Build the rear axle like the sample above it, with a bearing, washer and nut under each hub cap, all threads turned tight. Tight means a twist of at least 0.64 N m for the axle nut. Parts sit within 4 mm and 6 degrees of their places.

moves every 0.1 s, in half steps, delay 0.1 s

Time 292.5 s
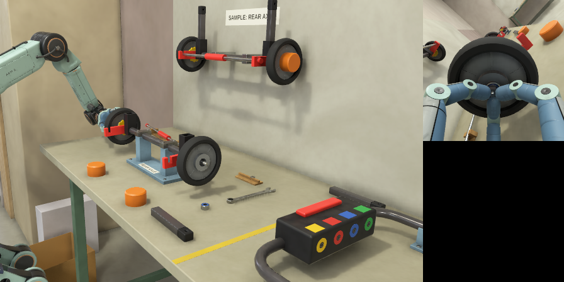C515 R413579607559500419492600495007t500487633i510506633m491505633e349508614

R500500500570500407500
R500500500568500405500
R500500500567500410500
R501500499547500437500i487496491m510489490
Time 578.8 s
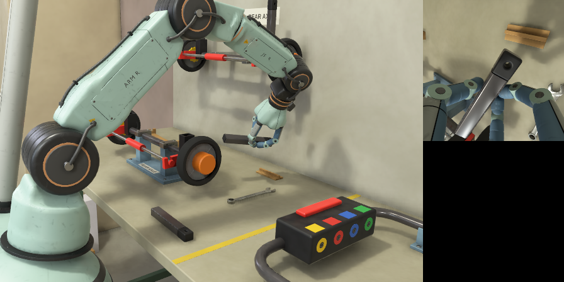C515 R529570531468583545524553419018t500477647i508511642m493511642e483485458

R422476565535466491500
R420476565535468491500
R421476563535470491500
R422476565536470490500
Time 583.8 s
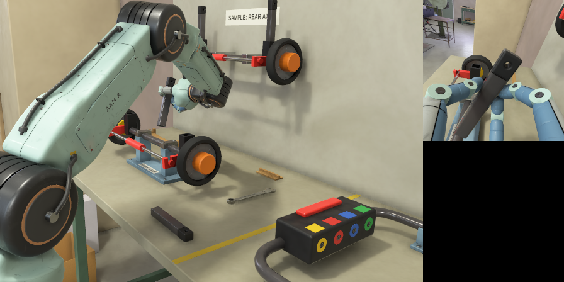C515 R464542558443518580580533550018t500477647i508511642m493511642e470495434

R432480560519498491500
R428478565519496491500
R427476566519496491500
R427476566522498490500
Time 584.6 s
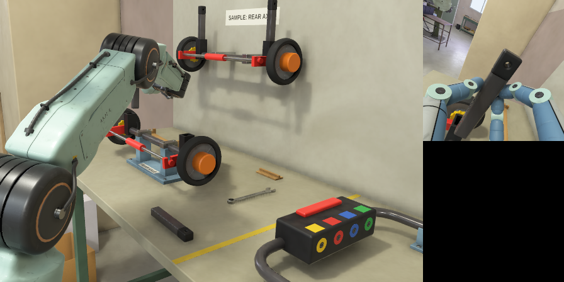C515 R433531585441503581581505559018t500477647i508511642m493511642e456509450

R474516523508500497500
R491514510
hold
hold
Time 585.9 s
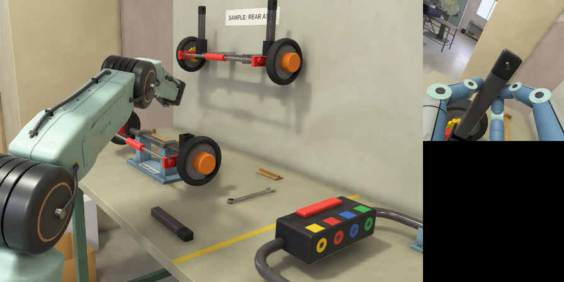C515 R428537588436500577577501564018t500477647i508511642m493511642e454521456

R500514500
R500508500
hold
hold
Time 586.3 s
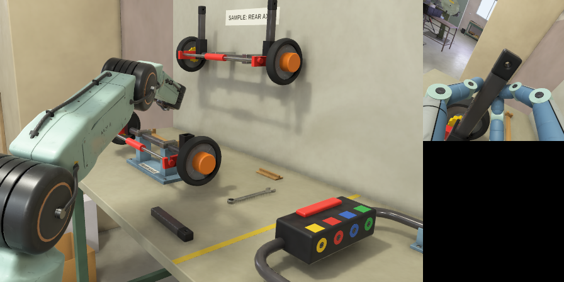C515 R428540589436500577577501564018t500477647i508511642m493511642e454522456

hold
R500516500t500528484i481483483m518482483
R500532500t500539473i470476467m529476467
R500536500t500540472i470476466m530476466
R500530500t500541472i471475467m530475466
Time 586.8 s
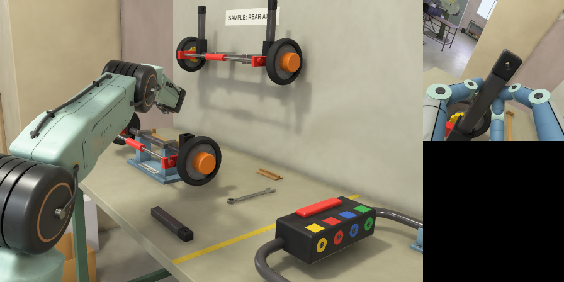C515 R428543589436501577577501564016t500477646i505511641m494511641e454524457

R499526499
R499522499
R500524500
R501530501
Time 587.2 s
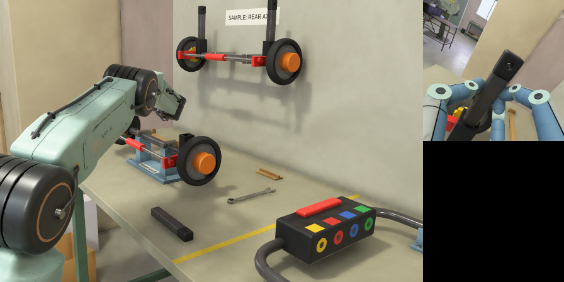C515 R428547588436500577577500564016t500478646i505512641m495512641e454526457

R501532501
hold
R500528503
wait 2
R500518503
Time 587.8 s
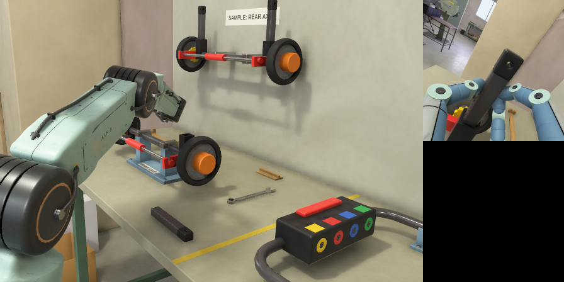C515 R428548588436499577577500564015t500478646i506512641m496511641e454526458

R500510503
R500500503
R500492500
R500492500
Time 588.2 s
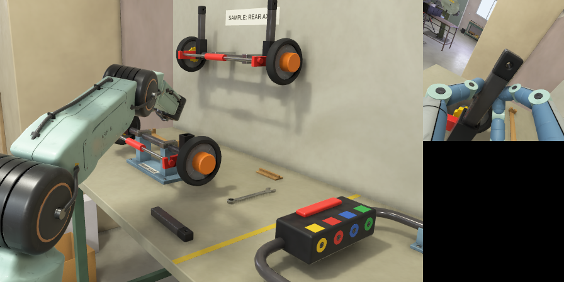C515 R428548588436500577577501564015t500478646i505512641m496511641e454526457

hold
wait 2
R500496500t500523489i483486486m518485485
R500498500t500501500i499500500m501500500
Rt500498500i502501500m499501500
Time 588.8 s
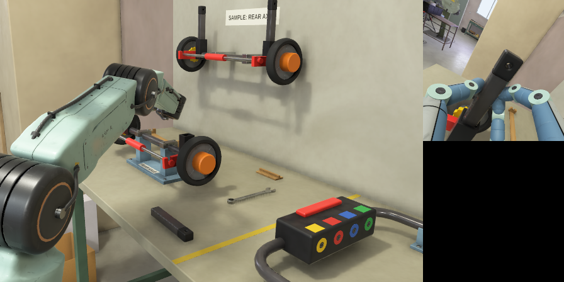C515 R428547589436501577577501564016t500478646i505512641m495512642e454525457

Rt500496500i503502500m497502500
Rt500490500i512504502m488505502
Rt500489500i514505504m485505503
Rt500494500i516502504m484502503
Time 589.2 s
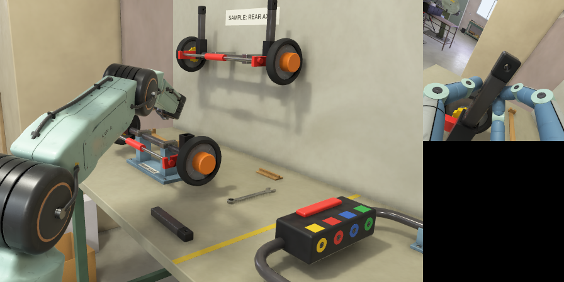C515 R428547589436500577577501564025t500473646i509514642m491514643e454525457

R503502497t500500501i512501503m489500502
R513502482t500502500m493499501
R527500468t500502500i504500501m496500501
R531500463
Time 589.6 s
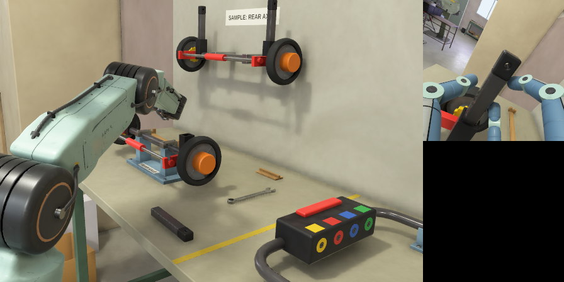C515 R429547587436500577577501564046t500467647i525516646m475516646e455523456

R528500466i502500500
R515502481
Ri501500500
R500502500
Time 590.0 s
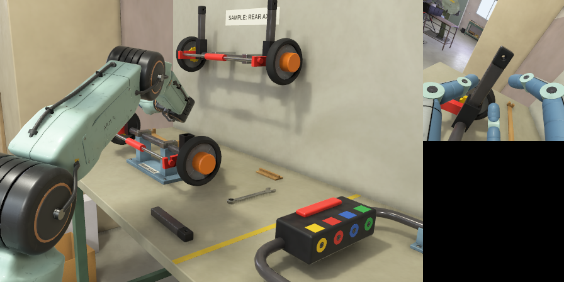C515 R435547580436500577577501564047t500468647i527516646m473516646e459516452

hold
R501500496500500497500t500495500i504502500m495503500
R503504481504500487500
R507506463506498476500i504502500
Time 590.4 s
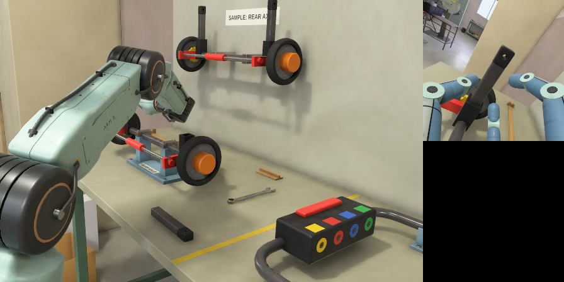C515 R435547580436501577577500564049t500467647i528516646m472516646e459515452

R511510443507496463500m498501500
R513514429510496453500
R513516423512492448500
R512516422510490447500
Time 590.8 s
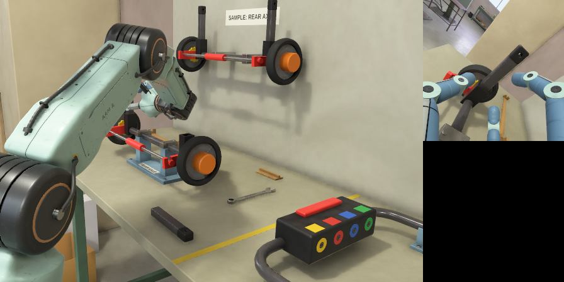C515 R437550568437512577573476564058t500463647i532518647m468519646e460503445

R513516423510488447500
R513516423510486447500
R515516424507484450500
R513516423507482450500
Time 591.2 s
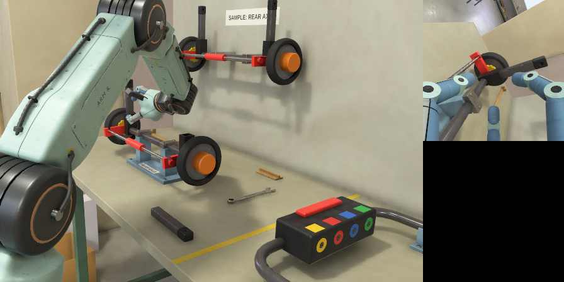C515 R440555549440533573548442566058t500463647i532518647m468519646e461486430

R515516424507480450500
R515516424507478450500
R516516423506474452500
R516518423505474453500
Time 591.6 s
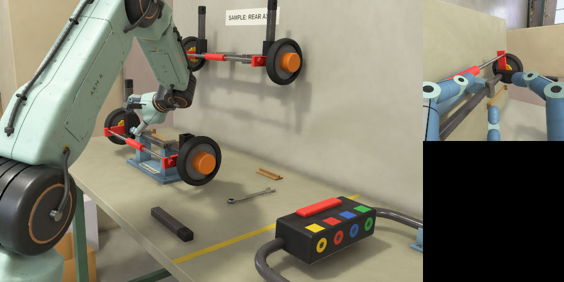C515 R443558534444548568518427566058t500463647i532518647m468519646e460479422

R518518427505472453500
R518518427503470455500
R519518425503468455500
R518518427502468456500
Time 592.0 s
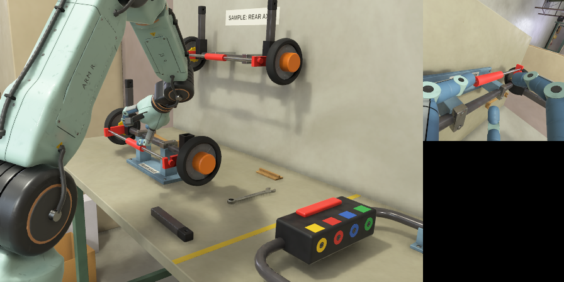C515 R447563517451563560478425562058t500463647i532518647m468519646e458472412

R519518425501466457500
R519520425499464459500
R522520425498462460500
R522520428497460462500
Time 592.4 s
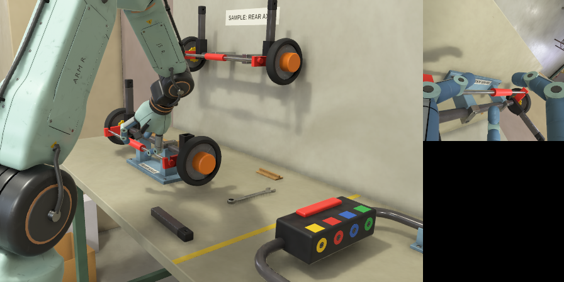C515 R451567500459577550441436550058t500463647i532518647m468519646e456467402

R523520429497460465500
R526522432495460466500
R529522432494458465500
R531524433494458468500
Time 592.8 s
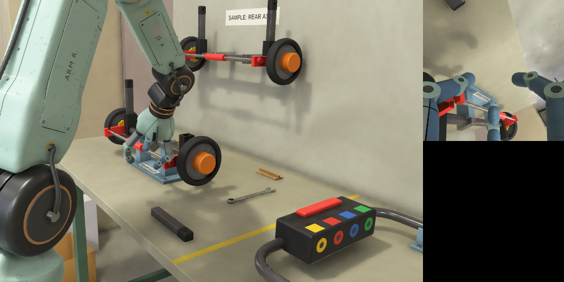C515 R457572484469587537414457527058t500463647i532518647m468519646e454464395

R533524433493456469500
R535526435489456471500
R537526439487456472500
R539526439489454474500
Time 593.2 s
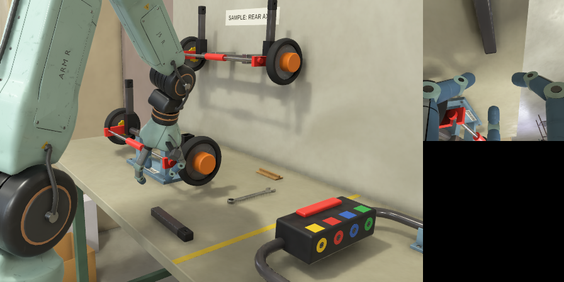C515 R465577468480595524402480498058t500463647i532518647m468519646e452463391

R539526439486454477500
R539528439485454478500
R541528440483454480500
R538526446484458482500
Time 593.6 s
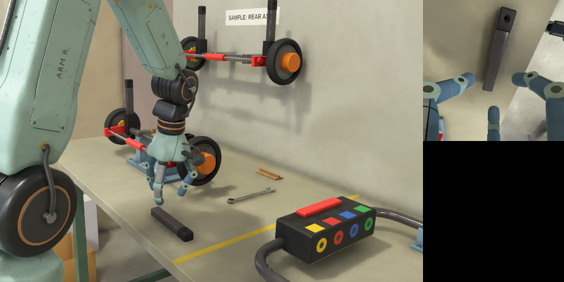C515 R475584452493599508408497460058t500463647i532518647m468519646e453463390

R526530462488470486500
R514532478494482492500
R505520491
R501506499499498499500
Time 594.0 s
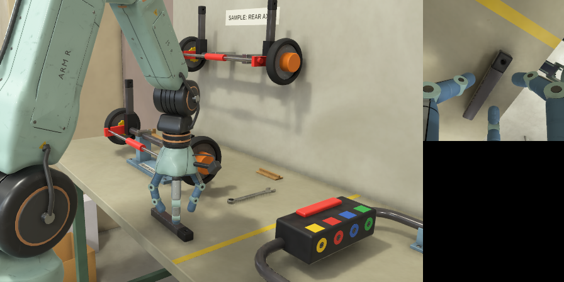C515 R480590445499600501418500443058t500463647i532518647m468519646e454463392

hold
hold
R501520496
R503542494500502500500
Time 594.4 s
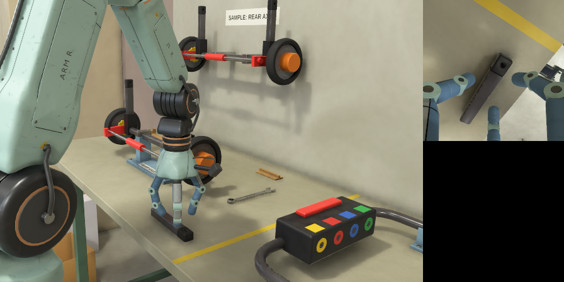C515 R480591445500600500418500442058t500463647i532518647m468519646e454464392

R503544497
R501534499
R500518500
R500506500
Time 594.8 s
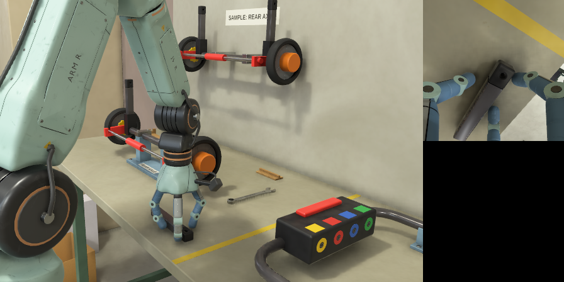C515 R480599444500600500418500443058t500463647i532518647m468519646e458466398

hold
Rt500505500i496498501m503498501
hold
Rt500505500
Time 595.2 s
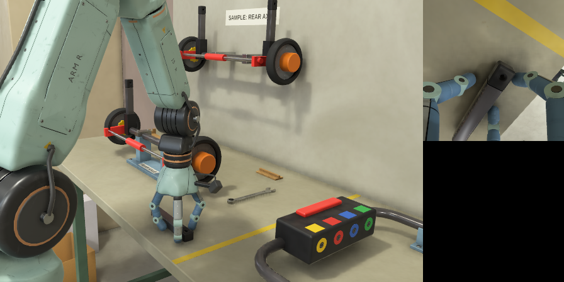C515 R480599444500600500418500443056t500465647i532518646m468518646e458466398

Rt500505500i495498500m505498500
Rt500505500i495497500m505497500
Rt500505500i495497500
Rt500505500i495497500m505497500
